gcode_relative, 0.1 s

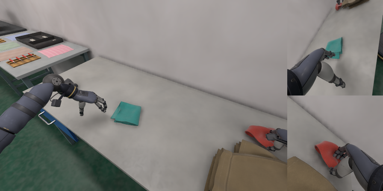R 418 -590 835, 17 -12 -98, 83 -52 21, 39, tips 15 20 124, 21 74 126, 4 75 125, -12 75 121, -28 77 109. L 559 260 893, 0 0 -100, -26 96 0, 96, tips 15 11 124, 21 -102 126, 4 -105 125, -13 -105 121, -28 -102 104. Base. Head 0 42. Camera 134 0 1388, 74 0 -67, 0 -100 0

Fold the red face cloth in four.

T1 G91 G1 X0.3 Y-0.6 Z-3.7 A0.0 B0.0 C0.0 S40.5
